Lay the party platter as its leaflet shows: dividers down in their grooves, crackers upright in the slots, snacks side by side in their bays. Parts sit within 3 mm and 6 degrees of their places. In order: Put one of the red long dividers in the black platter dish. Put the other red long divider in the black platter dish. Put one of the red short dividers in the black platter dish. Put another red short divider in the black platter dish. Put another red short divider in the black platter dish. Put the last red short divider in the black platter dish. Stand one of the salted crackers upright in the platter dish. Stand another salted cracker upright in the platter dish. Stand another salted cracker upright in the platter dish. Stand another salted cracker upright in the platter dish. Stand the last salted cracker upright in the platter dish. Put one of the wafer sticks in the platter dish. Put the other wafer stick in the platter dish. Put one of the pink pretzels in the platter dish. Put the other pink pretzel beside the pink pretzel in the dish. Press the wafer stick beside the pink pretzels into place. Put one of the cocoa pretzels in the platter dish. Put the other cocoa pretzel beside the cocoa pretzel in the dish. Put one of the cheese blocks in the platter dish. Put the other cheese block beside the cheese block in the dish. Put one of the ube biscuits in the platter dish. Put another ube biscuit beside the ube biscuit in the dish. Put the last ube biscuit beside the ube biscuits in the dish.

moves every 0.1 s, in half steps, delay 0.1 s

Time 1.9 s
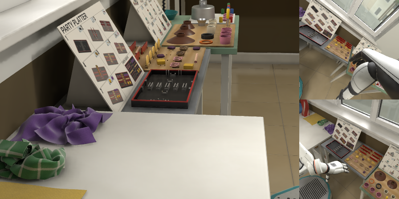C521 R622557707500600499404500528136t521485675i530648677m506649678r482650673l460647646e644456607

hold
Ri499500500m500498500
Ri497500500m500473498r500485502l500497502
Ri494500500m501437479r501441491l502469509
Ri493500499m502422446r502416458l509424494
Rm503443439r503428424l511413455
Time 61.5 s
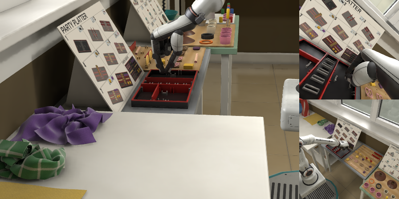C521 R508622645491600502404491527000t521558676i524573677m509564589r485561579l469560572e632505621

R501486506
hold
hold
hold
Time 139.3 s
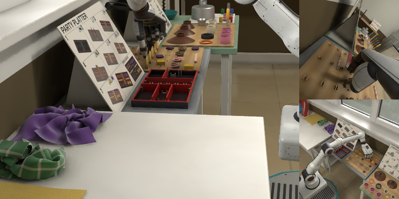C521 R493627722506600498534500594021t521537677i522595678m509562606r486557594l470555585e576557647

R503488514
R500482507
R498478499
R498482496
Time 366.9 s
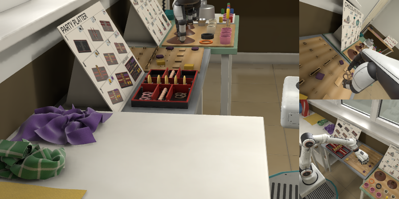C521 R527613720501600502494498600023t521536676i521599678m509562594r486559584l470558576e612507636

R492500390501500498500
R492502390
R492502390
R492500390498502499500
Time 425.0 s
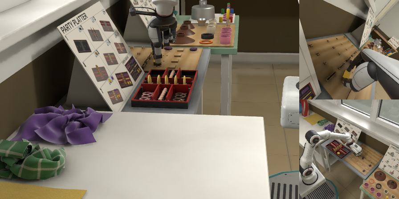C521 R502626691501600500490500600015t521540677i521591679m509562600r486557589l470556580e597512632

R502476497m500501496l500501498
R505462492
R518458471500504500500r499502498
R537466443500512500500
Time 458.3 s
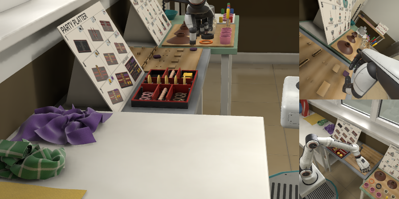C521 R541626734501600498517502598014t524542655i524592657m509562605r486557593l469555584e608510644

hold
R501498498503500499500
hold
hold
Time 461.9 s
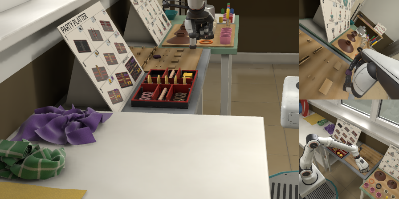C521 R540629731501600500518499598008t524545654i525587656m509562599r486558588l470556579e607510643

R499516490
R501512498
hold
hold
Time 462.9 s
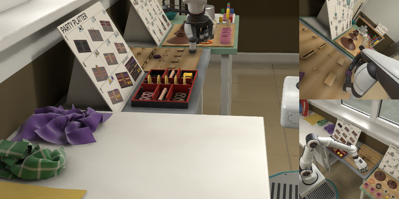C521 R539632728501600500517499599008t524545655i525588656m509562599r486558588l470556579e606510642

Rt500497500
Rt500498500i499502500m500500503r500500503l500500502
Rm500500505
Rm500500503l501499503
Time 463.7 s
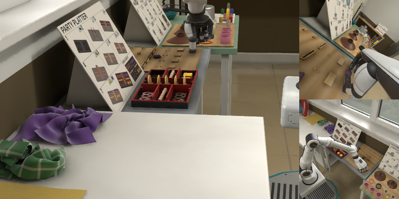C521 R539631727501600500517499599013t524542655i524591657m509561604r486558592l470556583e606510642

R502482501
R502488501
R501494498
hold
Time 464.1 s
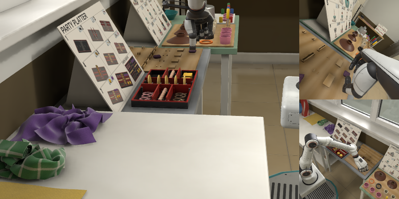C521 R539628728501600500517499599013t524542655i524591657m509562605r486557594l469556584e608509641

hold
hold
R500492500500488500500t500498500i500502500
R499484502500476500500
R502486501500470500500i500502500
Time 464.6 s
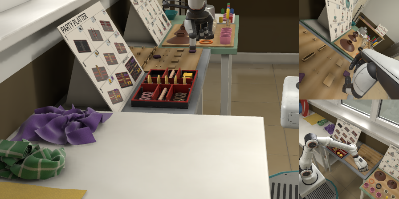C521 R539628727502600500513499599014t524541655i524592657m509562605r486557594l469556584e609509641

R501494498499466502500
R501496498499464502500
R500496500501462503500
R500496500501462503500
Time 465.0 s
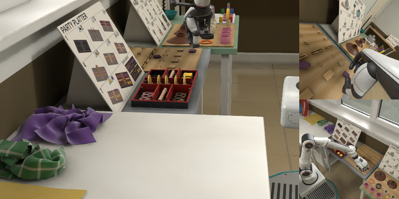C521 R539626728502600500488500599016t524540655i524594657m509562605r486557594l469556584e614507639

R503496499499464502500
R501496498499464502500
R500498500499464502500
R502498501502468501500
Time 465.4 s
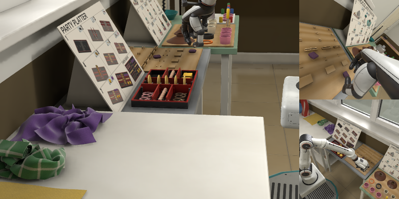C521 R539626727501600500460501592016t524540655i524594657m509562605r486557594l469556584e618506638

R502498501502472501500
R500498500499474502500
R500498500499476502500
R503498499499478502500
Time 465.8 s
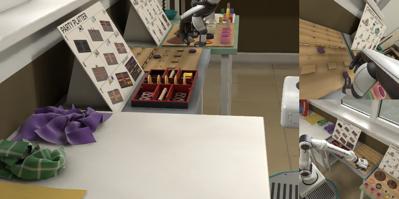C521 R539626727501600500440501580016t524540655i524594657m509562605r486557594l469556584e619506639

R503498499499476502500
R500498500499474502500
R500498500500474500500
R500498500500470500500
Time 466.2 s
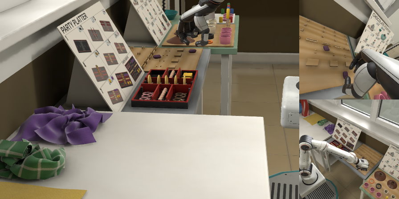C521 R539626727501600500426500567016t524540655i524594657m509562605r486557594l469556584e620506640

R499498497497466501500
R499498497497464501500
R498498499499462502500
R500500500499464502500
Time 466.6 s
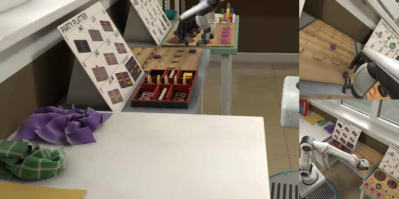C521 R538625727501600500412501547016t524540655i524594657m509562605r486557594l469556584e619507644

R500500500499466502500
R500504500497470501500
R500506500497474501500
R500506500497484501500
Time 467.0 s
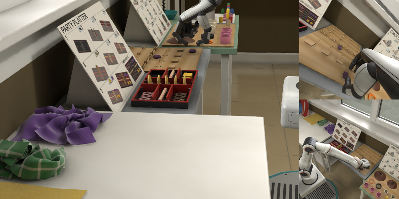C521 R538626728500600500403500522016t524540655i524594657m509562605r486557594l469556584e618509649

R501502498
hold
R501500498500500500500
hold
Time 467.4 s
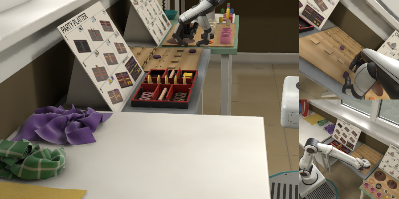C521 R538627728500600499401500515016t524540655i524594657m509562605r486557594l469556584e617510651

R501498498
hold
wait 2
R500514500500496500500
R499528502500492500500
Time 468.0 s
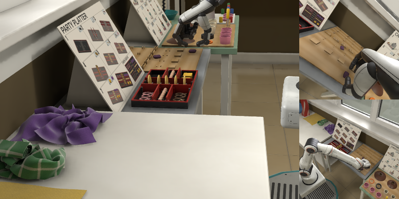C521 R538627728500600499401500515016t524540655i524594657m509562605r486557594l469556584e617510651

R499532502
R500522500499498502500
R501510498
hold
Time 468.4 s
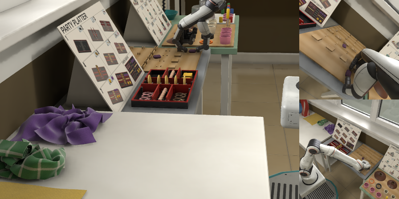C521 R537633728500600499401500511016t524540655i524594657m509562605r486557594l469556584e615512655

hold
Rt500506500i500495500
hold
R501500498
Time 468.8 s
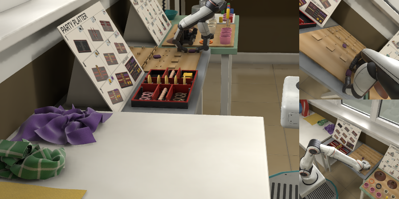C521 R537633728499600499401499511013t524542655i524591656m509562605r486557594l469556584e615512656

Rt500498500i500499500
Rt500499499m500500498r500500497l501500498
Ri500498499m500500496r500500496l501501497
Rt501502499m500500496r500500496l501501496
Rm500500496r499501497
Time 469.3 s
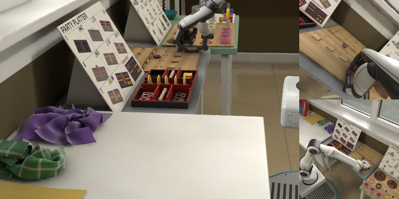C521 R537633728499600499401499511012t524542654i525590656m509562603r486557592l470556583e615512656

R501498498i500499500m500500497r499501497l500500498
hold
R501496498
hold
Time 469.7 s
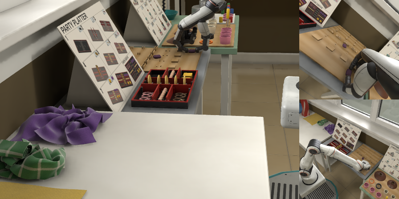C521 R537633728499600499401500511011t525543654i525590656m509562599r486558588l470557580e615512655

R501496498
R501496498
R500494500
hold
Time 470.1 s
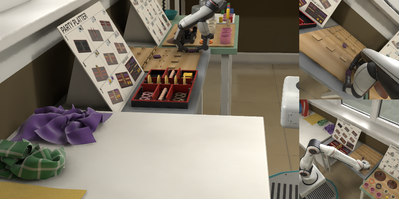C521 R537632728499600499401500511011t525543654i525590656m509562599r486558588l469556579e615512655

R501494498
R501490498
R503486499
R502484501
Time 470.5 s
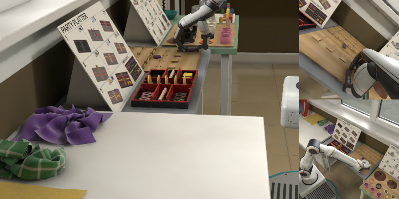C521 R537631728499600499401500511011t525543654i525590656m509562599r486558588l469556579e615512655

R500488500
hold
hold
R501498498
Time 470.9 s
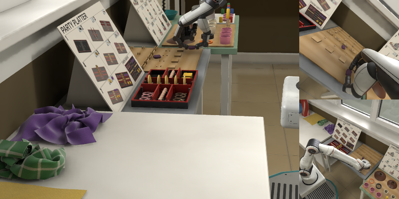C521 R537629728499600499401500511011t525543654i525590656m509562599r486558588l469556579e616511654

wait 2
R491482480500510500500
R483466460498522499500
R480470447499530497500
R477484443499534497500
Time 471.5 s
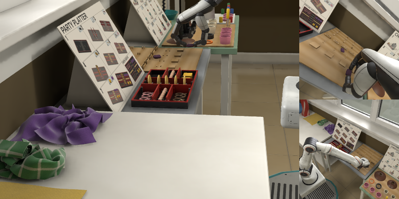C521 R535625723500600498403500522011t525543654i525590656m509562599r486558588l469556579e617509649

R476494442501536498500
R478496445501534498500
R479498451498528499500
R481496459498524499500
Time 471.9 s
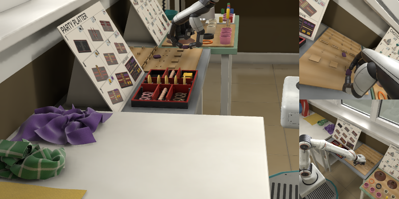C521 R530624711501600498412502547011t525543654i525590656m509562599r486558588l469556579e620505637

R484498461498522499500
R483498463500522500500
R485500464498522499500
R485496464498520499500
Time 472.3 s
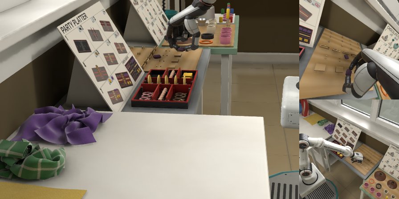C521 R526624703502600497421503561011t525543654i525590656m509562599r486558588l469556579e622504632

R486498462498520499500
R484500461498524499500
R483500460498526499500
R480498456498526499500
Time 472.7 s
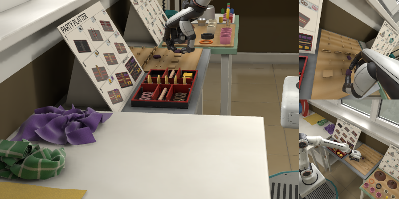C521 R523624695502600495433505574011t525543654i525590656m509562599r486558588l469556579e622504629

R479498451498530499500
R476498444497534498500
R474500440497536498500
R474502440497538498500
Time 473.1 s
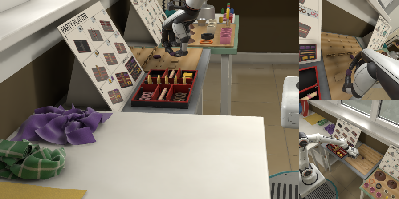C521 R518624684501600494453506588011t525543654i525590656m509562599r486558588l469556579e620504627

R474500440497538498500
R475500439498538496500
R475502439498536496500
R475502439495536497500
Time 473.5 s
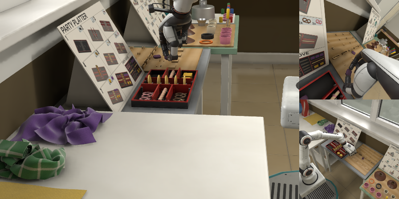C521 R512624671500600494480506598011t525543654i525590656m509562599r486558588l469556579e613505626

R475502439495538497500
R474502438495538497500
R475506436495536497500
R475508436495534497500
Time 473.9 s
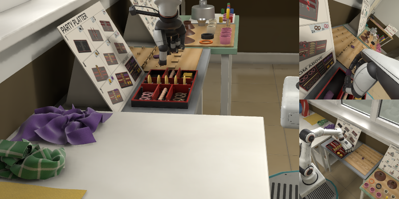C521 R506624657499600492509508599011t525543654i525590656m509562599r486558588l469556579e602509623

R478514445496528500500
R483516456496520500500
R493512474
R498504492497502498500
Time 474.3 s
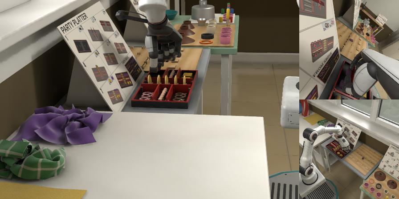C521 R502626647498600492527509596011t525543654i525590656m509562599r486558588l469556579e592513620

hold
hold
R502498501499500502500
hold
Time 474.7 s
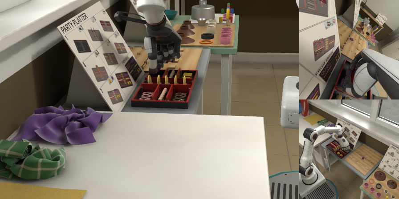C521 R501627646499600491528509596011t525543654i525590656m509562599r486558588l469556579e591514620

hold
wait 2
R503498502
hold
hold
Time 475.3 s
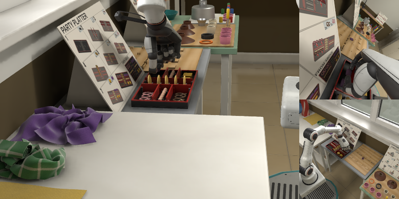C521 R501627646498600491528510595011t525543654i525590656m509562599r486558588l469556579e591514620

R502496501
hold
R502498501
R502504501
R502512501503502499500
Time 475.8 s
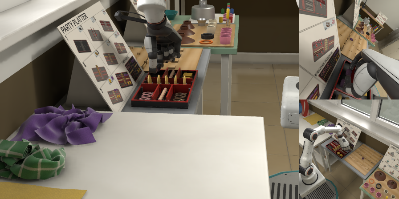C521 R501627646498600490528510595011t525543654i525590656m509562599r486558588l469556579e591514620

R502516501
R502514501
R502508501
R502502501
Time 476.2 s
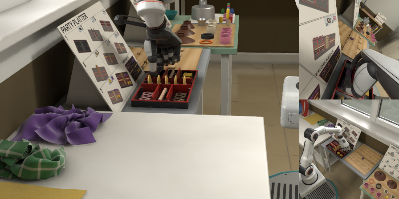C521 R501630646498600492529508595011t525543654i525590656m509562599r486558588l469556579e589515620

hold
hold
Rt500501500
Rt499500500i500499500
R502494501t500499500i500501500
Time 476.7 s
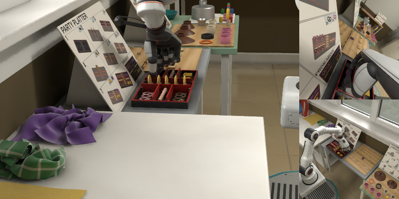C521 R501630646498600492529508595011t525543654i525590656m509562599r486558588l469556579e589515620

R502486501t500498500i500502500
R502482501
R503484499
R503488499m500500503r500500503l500500502
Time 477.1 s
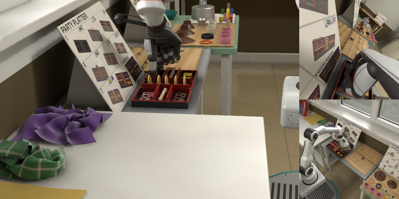C521 R501628646498600492529508595014t524542654i525592656m509562599r486558588l469556579e590515620

R502494501m500500505
Rm500500505r500499504l500500502
Rm500500504r500500503l501500502
Rr500500503l501500502
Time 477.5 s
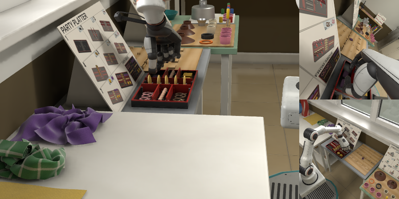C521 R501627646498600492529508595014t524541654i525592656m509561603r486558591l469556581e590514620

Rr500500502
Rl500499502
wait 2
R503490528500496500500l501500500
R503484559503492499500
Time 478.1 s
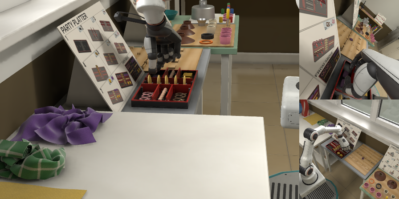C521 R501627646498600492529508595014t524541654i525592656m509561605r486557594l469555585e590514620

R504486583503488499500
R504492593503484499500
R504496600504482500500
R504496600506484502500
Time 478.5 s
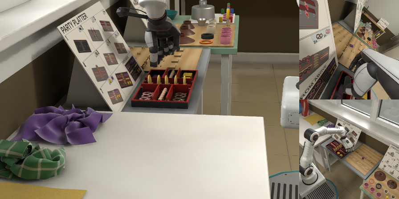C521 R502625662500600493520507598014t524541654i525592656m509561605r486557594l470555584e593513625

R504496600506484502500
R504496600506484502500
R504498600506484502500
R504498598507484500500
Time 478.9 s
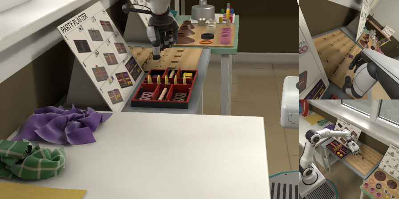C521 R502625685501600495508505600014t524541654i525592656m509561605r486557594l470555584e594513631

R504500593507484500500
R504502586506488502500
R502504570505492503500
R501504550505494503500
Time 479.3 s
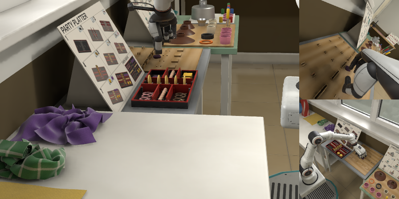C521 R503625705502600498496502600014t524541654i525592656m509561605r486557594l470555584e594514638

R503504525
hold
hold
hold
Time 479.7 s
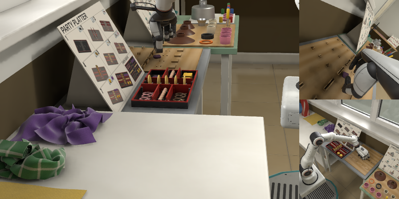C521 R503626712501600500493500600014t524541654i525592656m509561605r486557594l470555584e594515640

hold
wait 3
R501498498
hold
hold
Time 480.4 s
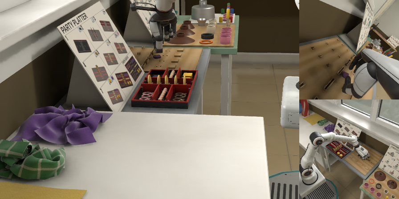C521 R503626712501600501494500600014t524541654i525592656m509561605r486557594l470555584e594515640

hold
R503516499500504500500
R503532499500506500500
R501534498
R500522500500502500500
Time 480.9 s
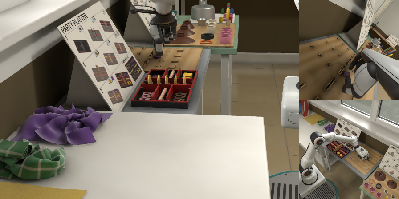C521 R503630712501600500496500600014t524541654i525592656m509561605r486557594l470555584e592516640

R502510501
hold
hold
Rt500505500i500496500
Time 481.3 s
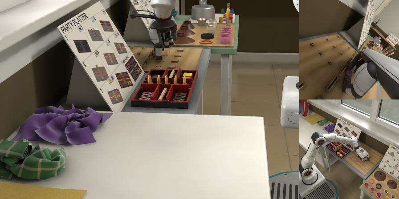C521 R503633712501600500497500600014t524541654i525592656m509561605r486557594l470555584e590517641

R501500498
Ri500496500
Rt500502500i501496500
Rt500497500i500499500
